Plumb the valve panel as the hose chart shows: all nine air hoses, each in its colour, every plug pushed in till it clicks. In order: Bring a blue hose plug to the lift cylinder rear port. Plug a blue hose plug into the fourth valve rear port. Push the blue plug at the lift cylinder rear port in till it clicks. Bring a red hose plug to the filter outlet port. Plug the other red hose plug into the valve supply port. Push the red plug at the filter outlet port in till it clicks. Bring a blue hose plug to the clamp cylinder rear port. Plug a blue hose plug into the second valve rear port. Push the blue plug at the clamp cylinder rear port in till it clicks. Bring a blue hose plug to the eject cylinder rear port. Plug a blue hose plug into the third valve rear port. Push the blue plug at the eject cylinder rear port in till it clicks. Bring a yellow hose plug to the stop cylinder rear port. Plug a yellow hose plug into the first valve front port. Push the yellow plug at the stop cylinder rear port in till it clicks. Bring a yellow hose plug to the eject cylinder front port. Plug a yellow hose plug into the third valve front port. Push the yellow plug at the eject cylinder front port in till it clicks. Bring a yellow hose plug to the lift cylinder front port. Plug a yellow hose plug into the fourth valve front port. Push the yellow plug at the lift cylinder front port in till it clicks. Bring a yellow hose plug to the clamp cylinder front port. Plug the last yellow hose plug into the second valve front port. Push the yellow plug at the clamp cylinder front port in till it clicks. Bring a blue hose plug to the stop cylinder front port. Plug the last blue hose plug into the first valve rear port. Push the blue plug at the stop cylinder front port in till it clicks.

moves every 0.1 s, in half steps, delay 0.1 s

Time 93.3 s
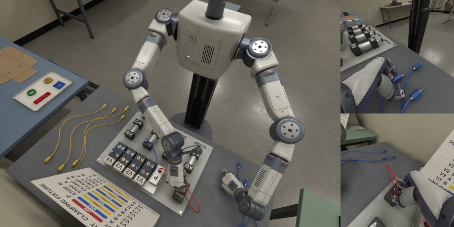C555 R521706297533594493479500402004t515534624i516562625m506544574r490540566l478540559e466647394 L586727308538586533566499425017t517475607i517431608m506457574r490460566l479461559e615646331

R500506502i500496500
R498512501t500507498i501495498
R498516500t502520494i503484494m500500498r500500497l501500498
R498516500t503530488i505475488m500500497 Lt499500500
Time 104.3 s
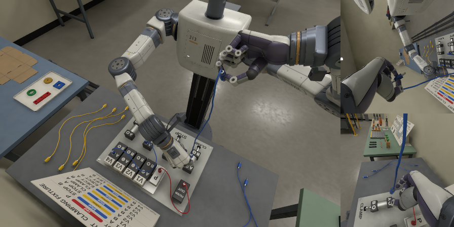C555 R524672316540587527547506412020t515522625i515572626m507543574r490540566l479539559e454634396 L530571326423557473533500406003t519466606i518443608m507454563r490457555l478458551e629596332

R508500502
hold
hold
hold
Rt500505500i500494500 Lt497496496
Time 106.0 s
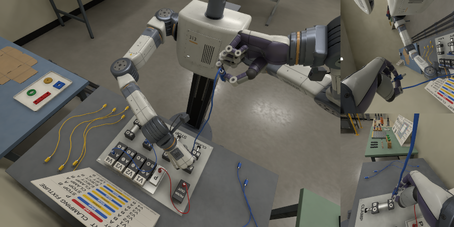C555 R526671315540587529548507413001t515534624i517557625m507544572r490540564l479539558e456633394 L530571326423557473533500406004t517468605i519443608m507454563r490457555l478458551e629596332

R479504503500502500500m500500497r500500497 L497522497500494500500
R464506503500502502500m500500497r500500497l500500498 L494542492500488500500
R450510504497504503500m500500497r500501497l500500498 L492560490500484502500
R434512506495506505500 L489578487500478502500
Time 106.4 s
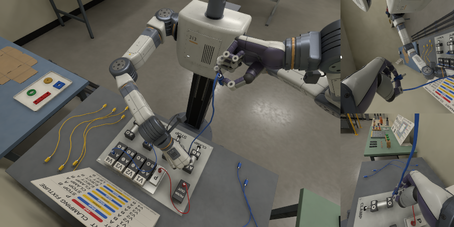C555 R522672315540587529547507412001t514534624i516556625m507544568r490540560l479540555e454634396 L530576325424557469537500407004t517468605i519443608m507454563r490457555l478458551e631599332

R422514507495506505500m500500497r500501497l500501498 L487592484500476500500
R416514507495506505500e456500534 L486598484500474500500e541530517
R416514507495506505500m500500497r500501498 L486598482500474502500e540524521
R416514507495506505500t506530487m500501498l500501499 L486598482498474501500t500496497i502508495r499500500
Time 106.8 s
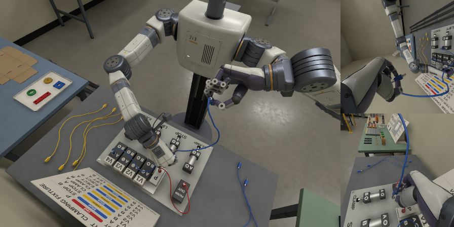C555 R507675316538589524544505410001t514534624i516556625m507544565r490541557l478541552e446635402 L527593321430557457552500414004t517468606i519443608m507454563r490457555l478458551e639606335

R416516507495506505500 L486598484498474500500t500494496i502510494
R414518507495508505500 L486600484500474500500t500493495i502511493
R414516507495508505500 L484598482500474502500t500492495i502513492
R416514507495506505500 L484598482500474502500t500490494i501514491
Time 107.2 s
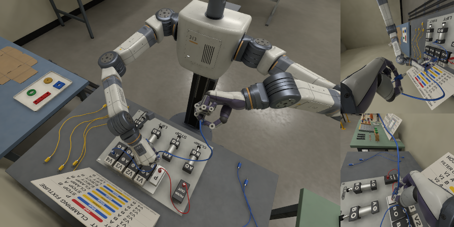C555 R490678318536592518539503408002t515534624i516556625m507545563r490542556l478542551e439636409 L525614317439556445567499426003t518467606i521443608m507454563r489457555l478458551e644611338

R419516508495506505500 L486598484500474500500t500489493i501515490
R426522506495506505500e479500526 L486600484500472500500t500489492e495516497
R437526505497504505500e487504519 L484596482498474501500
R450534504497504503500e493510513 L484596482498474501500
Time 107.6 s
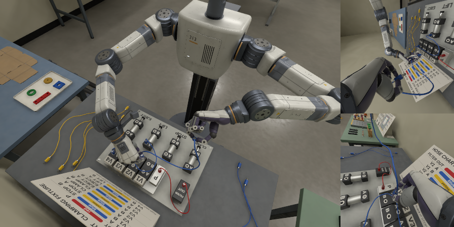C555 R473682319534593513535501406002t515534624i516556625m507545563r490542556l478542551e434637416 L522634313450556434580500440003t518467606i518443608m507454563r489457555l478458551e644615338

R462542503 L486596482498474500500
R473546501 L487584484500476502500
R479548501 L489570485500480502500
R483544502 L492550490498486500500t500491493i503514491
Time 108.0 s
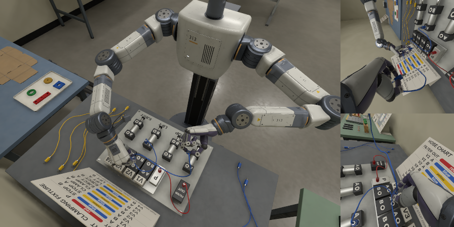C555 R465689320533594511533500406002t515534624i516556625m507545563r490542556l478542551e434640418 L519651310461556427588500453003t518467606i518443608m507454563r489457555l478458551e640623335

R487536501 L495532495498490500500t499493494i502512493
R489526501 L497516497t499498496i502508495m500500499r500499500
R494518500 Lt498499497i498507496
Lt500498497i496506497
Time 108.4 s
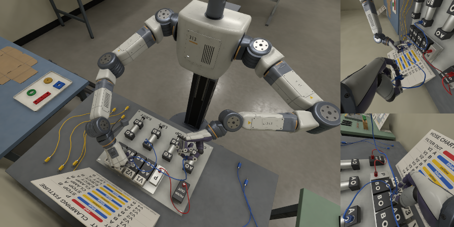C555 R462698320533594511533500406002t515534624i516556625m507545563r490542556l478542551e435644417 L518661308468555423592500461003t517467606i524444608m507454562r489457555l478458551e637629334

Li499506497m500500501
hold
hold
hold
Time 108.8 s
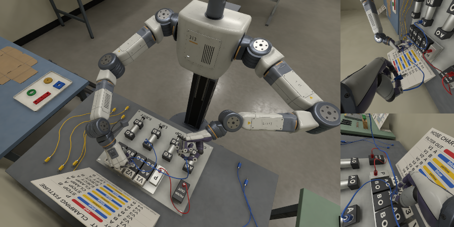C555 R461699320533594511533500406002t515534624i516556625m507545563r490542556l478542551e436645417 L518661308468555423592500461004t517468606i518443608m507454563r490456556l478458551e637629334

hold
R495500497498500500500
R489502493
R491512494497500497500
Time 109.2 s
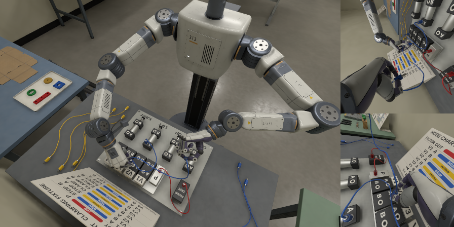C555 R461699320532594511533500406002t515534624i516556625m507545563r490542556l478542551e436645417 L518661308468555423592500461004t518468606i518443608m507454563r490456556l478458551e637629334

R497524495
R500530498499500498500
R502526500
R501516504498500500500
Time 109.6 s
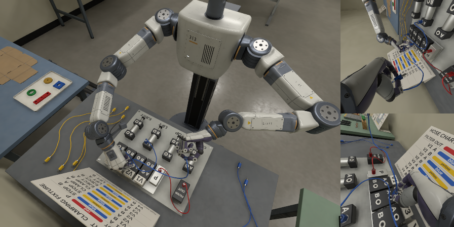C555 R460702318534594510533498406002t515534624i516556625m507545563r490542556l478542551e438647416 L518661308468555423592500461004t518468606i518443608m507454563r490456556l478458551e637629334

R503506505
R504500507
R507500506
Rt504531486i506470484r499501499
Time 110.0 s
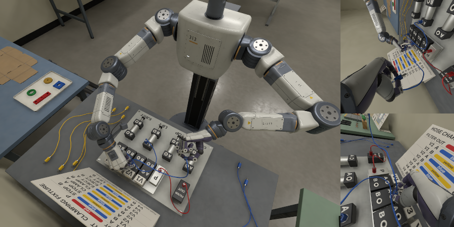C555 R461704319534594509533497406002t515534624i516556625m507545563r490542556l478542551e438649418 L518661308468555423592500461004t518468606i518443608m507454563r490456556l478458551e637629334

R502502500
R502506500
R500508500
R500510500
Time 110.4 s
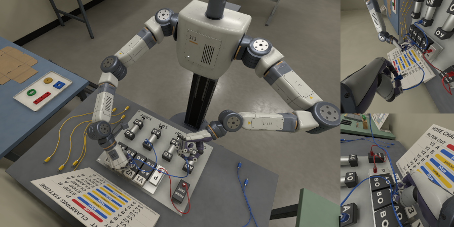C555 R461705320534594509533497406002t514534624i516556625m507545563r490543556l478542551e437649418 L518661308468555423592500461004t518468606i518443608m507454563r490456556l478458551e637629334

R500510500
R500514502
R498516501
R498518501
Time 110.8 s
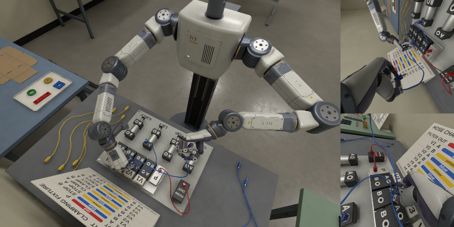C555 R461706320534594508533496406002t514534624i516556625m507545563r490543556l478542551e438650418 L518661308468555423592500461004t518468606i518443608m507454563r490456556l478458551e637629334

R500520502
R500516502
hold
hold
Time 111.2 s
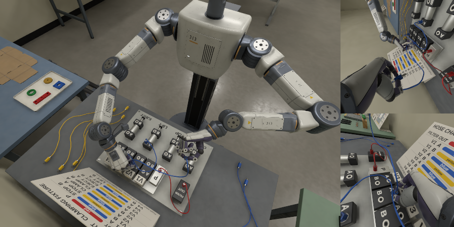C555 R461708320535593508533496406001t514534624i516556625m507545563r490543556l478542551e438650418 L518661308468555423592500461004t518468606i518443608m507454563r490456556l478458551e637629334

hold
hold
R497520503
R497526503
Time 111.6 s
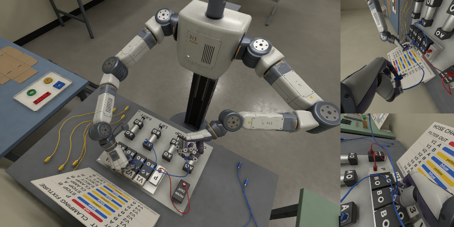C555 R461708320534594508533496406001t514534624i516556625m507545563r490543556l478542551e438650418 L518661308468555423592500461004t518468606i518443608m507454563r490456556l478458551e637629334

R497530505
R497534505
R497538505
R497542505
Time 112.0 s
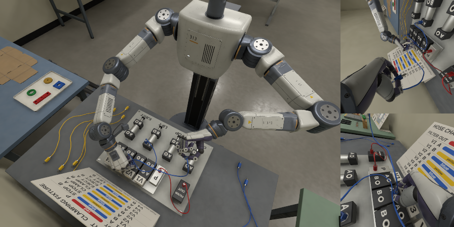C555 R461708320535593508533495406001t515535624i516557625m507545563r490543556l478542551e439651418 L518660308468555423592500461004t518468606i518443608m507454563r490456556l478458551e637629334

hold
hold
R497524503e500500500
R498514501e496494499
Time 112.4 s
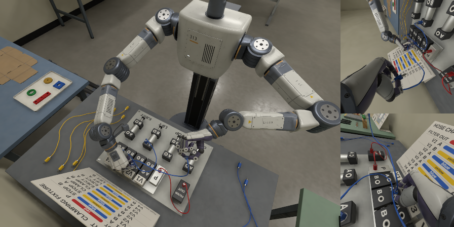C555 R461709320535593507533495406001t516535624i516557625m507545563r490543556l478542551e439652418 L519660308468555423592500461004t518468606i518443608m507454563r490456556l478458551e637629334

R498514501
hold
hold
R498514501
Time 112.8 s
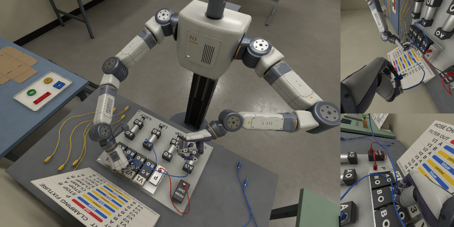C555 R461709320535593508533496406001t515535624i516557625m507545563r490543556l478542551e439650417 L518661308468555423592500461004t518468606i518443608m507454563r490456556l478458551e637629334

hold
R498512501t503528488i505472486r500500501 Lt499495496i502509494
R498506501t502515494i503485493m500499503r500499504l501499502 Li502510494
R498504501t500497499i500504499m500499505r500498508l501498505
Rt500488501i498514500m499499506r500499505 Lt500495496
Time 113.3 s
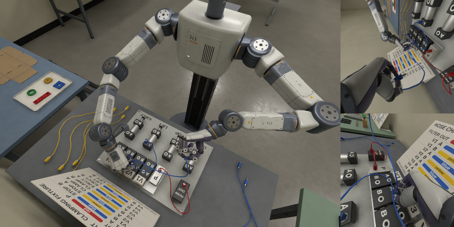C555 R461709320534594508533496406001t515535624i517557625m507545564r490542557l478541552e439650417 L518661308468555423592500461004t517467606i518443608m507454563r490456556l478458551e637629334

R498500501t499487501i497515500l500499503 L500504500
R496496501m500500502r500500502l500500502 L502512499496500501500
R490490498t500496500i500503500m500500502 L507526498493498502500
R485486494m500500502r500500502l500500502 L511544497488498505500
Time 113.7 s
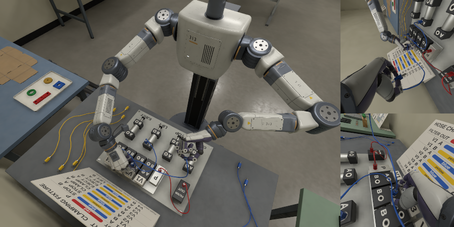C555 R460709320534594509533497406021t515522624i515572625m506544570r490541563l478539556e438650418 L518662307468554422592500461004t518467606i518443608m507454563r490456556l478458551e637629335

R482474491t500501500m500500502r500500502 L516560500484498506500
R482460491t500501500i500499500m500500502l500500502 L524572504480498507500
R484448490m500500502r500499501l501500501 L528580511477498509500
R497444487502498500500m500500502 L529578518477498509500
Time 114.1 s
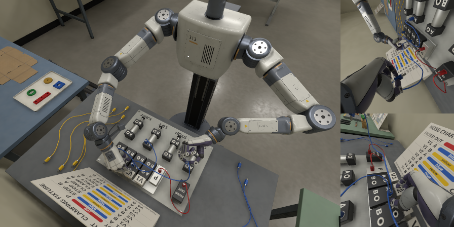C555 R457704319534594509533497406021t515522624i515572625m506543572r490541565l478539559e438648417 L521673307467545417593500463003t518467606i518443608m507454563r490456556l478458551e641638339

R516444479 L526570521479498509500
R537454470502496500500 L517562523484498506500
R553466462502494500500 L511556523488498505500
R570478454501492502500e540480448 L502550523491498502500e498540524
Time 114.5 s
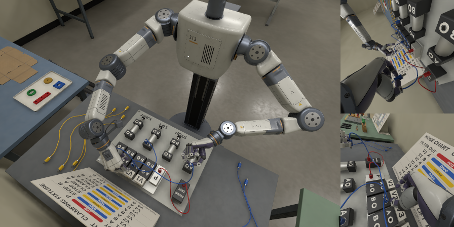C555 R459693315534594510534497406020t515522624i515572625m506543574r490540566l479539559e439643413 L526687311466531411593500464003t518467606i518443608m507454563r490456556l478458551e645651348

R577486449501492502500e551478445 L498546522494500500500
R581488448501492502500 L495536519496500501500
R579488450502494500500 L496530516
R569488456500494502500 L498520510
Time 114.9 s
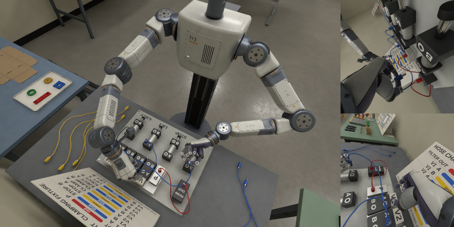C555 R474690305532594513539499408020t515522624i515572625m506543574r490540566l479539559e449639401 L526696315466526410594500465003t518467606i518443608m507454563r490456556l478458551e644659353

R554492466500496502500 L499512506
R537494476
R522496485500498500500 L498502501
R510498492
